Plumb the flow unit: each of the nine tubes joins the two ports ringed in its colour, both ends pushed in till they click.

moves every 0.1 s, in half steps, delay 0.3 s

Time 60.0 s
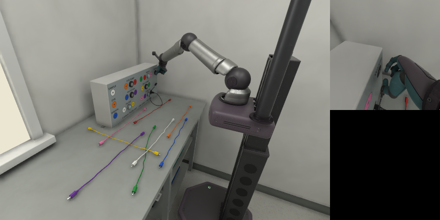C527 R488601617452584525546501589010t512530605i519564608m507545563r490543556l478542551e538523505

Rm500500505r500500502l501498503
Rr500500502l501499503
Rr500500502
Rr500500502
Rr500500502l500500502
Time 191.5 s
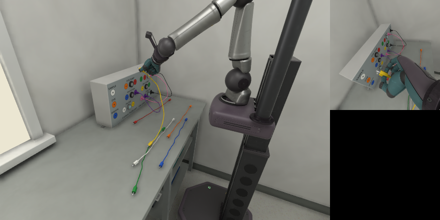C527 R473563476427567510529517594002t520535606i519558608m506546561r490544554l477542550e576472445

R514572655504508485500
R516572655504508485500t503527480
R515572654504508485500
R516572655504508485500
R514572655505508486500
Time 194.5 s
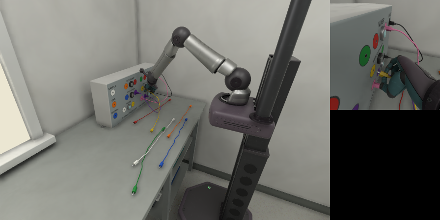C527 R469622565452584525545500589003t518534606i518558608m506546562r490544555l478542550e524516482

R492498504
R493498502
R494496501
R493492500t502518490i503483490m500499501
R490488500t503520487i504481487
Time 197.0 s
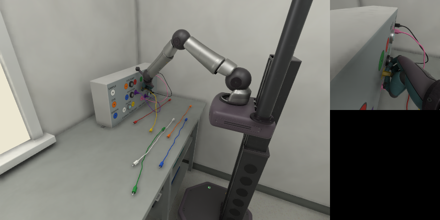C527 R462621567452584525546500589000t511539603i518561608m506545563r490544555l478542550e524519485

R500498500t509517490i506476484m500500503r500499502l500499501
R501498498t507502499i502491495m500499506r500499504l501498505
R504492498t505490502i500504499m500499510r500498509l501498506
R514472491t505489503i499507500m500499508r500498506l501498507
R530448480499498502500t504489503i499507500m500498505r500499504
R556420459495488504500t501495501i499505500m500500503r500500503
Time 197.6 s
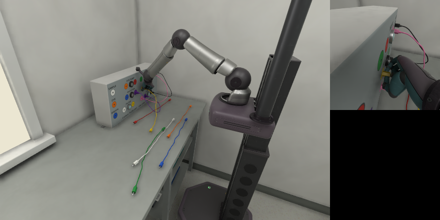C527 R463621568452584525545499589000t513537604i518560608m506544565r490543557l478541552e524518485

R574408435489472504500t500499500i500501500l500500502
R581420408480452503500t499502499i500499500r500500502
R576446392477436500500r500499501
R565476384477424498500e564428458
R553496382478418496500e539454462
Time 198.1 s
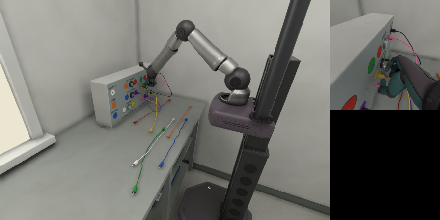C527 R469610562449584520540502592015t518526607i517568608m507543574r490541565l479539559e531505480

R542512384482416494500
R534524388488416493500
R526538395495416494500
R517544398499414494500
R511550398505414496500
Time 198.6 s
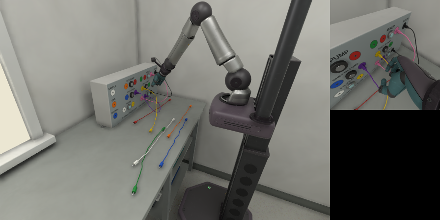C527 R482603537450585480489517598013t517527606i517567608m507543574r490540566l478539560e545489472

R508550399510416500500
R510552400514418505500
R508554399514418511500
R508570393515422516500
R503590390514426518500e446564529
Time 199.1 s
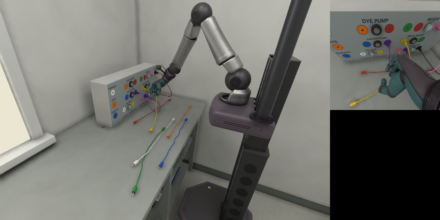C527 R487613514475586457436518574013t517527606i517567608m507543574r490540566l478539560e545491476

R498610393511442518500e430584530
R495622404509458514500
R495610424504476511500
R497588448
R499552472500496503500
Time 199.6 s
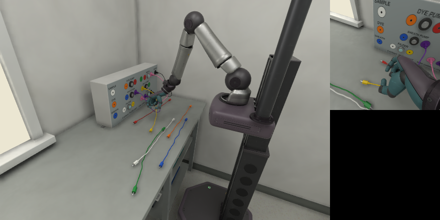C527 R488629492490589456405505531013t517527606i517567608m507543574r490540566l478539560e536501482

hold
hold
hold
hold
R500516493
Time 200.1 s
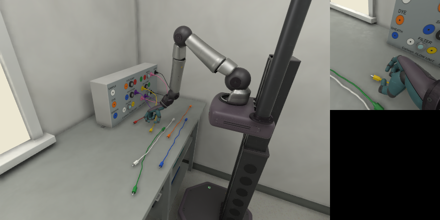C527 R487646481491590457402500520013t517527606i517567608m507543574r490540566l478539560e527515485

R501532486501502498500
R500548477
R499550474501504498500
R498548476
R498540479
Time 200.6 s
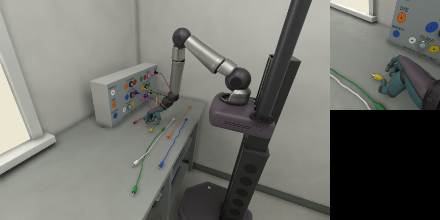C527 R487649480491590457402500520013t517527606i517567608m507543574r490540566l478539560e525517485

R500526487
hold
hold
hold
Rt500503501i500495501
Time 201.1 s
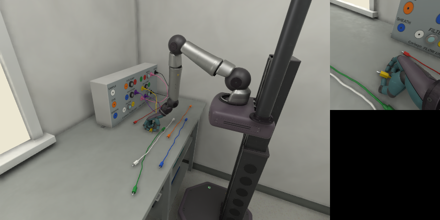C527 R486657476491590458402500522013t517528606i517566607m507543574r490540566l478539560e520525484

hold
hold
Rt500503500i501495500
Ri501495500
Rt499499500i500495500
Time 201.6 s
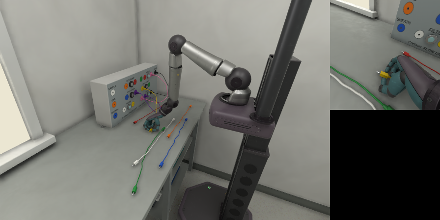C527 R486657476490590458402500522009t518530606i518563608m507543574r490540566l478539560e520525484

Rt500509496i501491495m500500498r500500499l501500499
Rt502520489i504482488m500500497r500500497l501500497
Rt504529482i506477481m500500497
Rt503527483i505479484m500500497r500500497l501500497
Rt503528482i506476483m500500497r500500497l501500497
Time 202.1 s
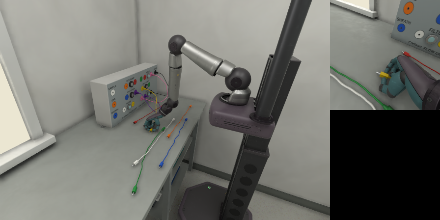C527 R486657475491590458402500522004t518531605i519558607m507543573r490540566l479539559e520525484

Rt503527483m500500497r500500497
Rt503527482m500500497r500500497l500500498
Ri506475482m500500497r500500497l500500498
hold
Ri506475481m500500497r500501498l500501498
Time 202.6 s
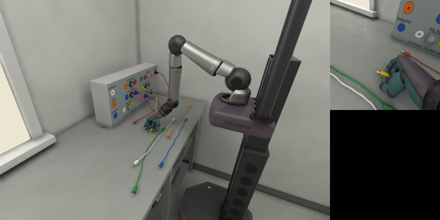C527 R486657475491590458402500522001t519535605i519558607m507543568r490540561l479539555e520525484

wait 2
Rm500501498r499501499l500501499
hold
R502498501
R499476512m500501500r500502499l500501499
R495446524498502499500
R489406544496508492500t503524483i506476482
R487382558490518483500t502520487i505479486m500501499r500501498
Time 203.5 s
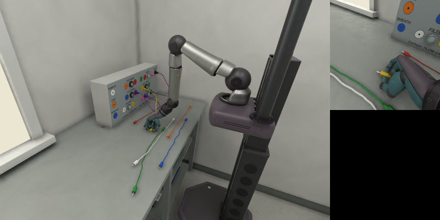C527 R486657475490590458402500522002t519535605i519558607m507544563r490541557l478541551e520525484

R485388564486532472500t502517490i504482490m500501497l500501498
R486408559482542464500t501513493i503486493l500501499e562420494
R486432559477552460500t501512493i503487493m500500499e539444484
R486444559473560462500m500499501r500500501l500499501e517464470
R486450559470566467500e495480456
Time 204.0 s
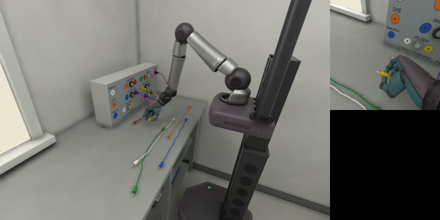C527 R484640484494589454405509530003t519535606i518558607m507546562r490543555l478542550e530509483

R487454558469570472500
R486460559468574479500
R486466562471578486500m500500501
R485474564475582494500t501516490i503484491
R484482565483584500500t501515491i503486492l501500500
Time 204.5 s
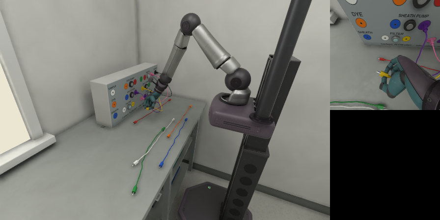C527 R480628496493580440431540560003t518534606i518558607m507545561r490543555l477542550e534501477

R484492565491584506500t501516490i503484491
R484502565501584508500t502514491i503486492e493502490
R483510562510582510500t501513493i502487494e487508488
R483520560518580509500t502513492i503487493e462522457
R480530557526576505500t502517490i502483490e427554410
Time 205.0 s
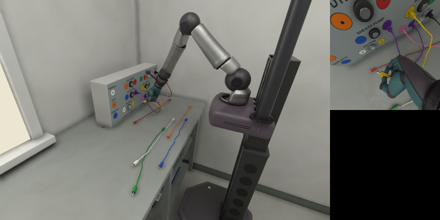C527 R475622509461570441475554580003t518534606i518558607m507545562r490543555l478542550e532500473

R471542558534574501500t504520487i499482487
R452556551537564498500t504522485i504479485
R433572542531548496500t504525483i505477483
R428578529520530497500t505528480i506473479
R436572519511516498500
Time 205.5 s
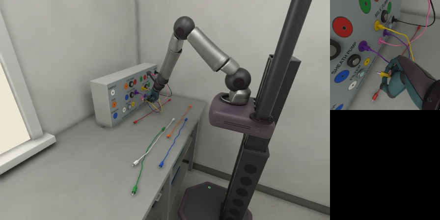C527 R470627524434573481522543588003t517534606i519558607m507545562r490543555l478542550e523507462

R457552510
R478528503t504524484i506476483
Rt503520487i505479486m500501498r499501498l500501499
Rt503517491i504482490
Rt502514493i503485492m500500499r500501499
